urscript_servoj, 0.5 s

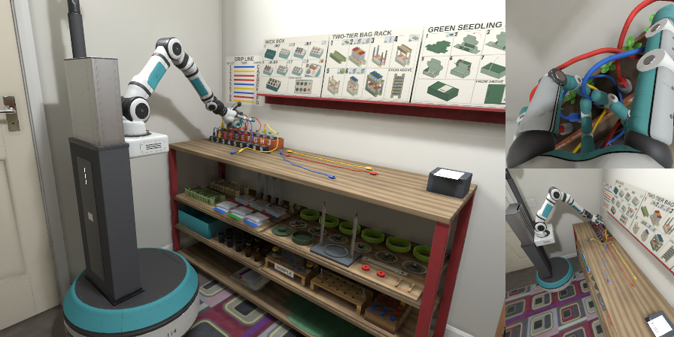R joints -11 35 101 -123 20 -43, 806 85 899, 83 -14 -54, -53 9 -84, 6, tips 0 -12 132, 109 -36 133, 10 3 127, -10 3 127, -109 -36 132. Torso joints 563. Base. Camera -622 -1312 1173, 71 65 -27, 68 -74 2
servoj([-0.1975, 0.6118, 1.7554, -2.1517, 0.3560, -0.7493])
rq_move(245)
set_thumb([0.000, -0.012, 0.132])
set_index([0.109, -0.036, 0.133])
set_middle([0.010, 0.003, 0.127])
set_ring([-0.010, 0.003, 0.127])
set_little([-0.109, -0.036, 0.132])
set_torso([0.563])
set_base([0.000, 0.000, 0.0000])

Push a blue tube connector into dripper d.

servoj([-0.1977, 0.6332, 1.7523, -2.1767, 0.3611, -0.7253])
rq_move(240)
set_thumb([0.000, -0.011, 0.131])
set_index([0.110, -0.036, 0.133])
set_middle([0.007, 0.010, 0.131])
set_ring([-0.008, 0.011, 0.133])
set_little([-0.108, -0.035, 0.134])
set_torso([0.562])
set_base([0.000, 0.000, 0.0002])
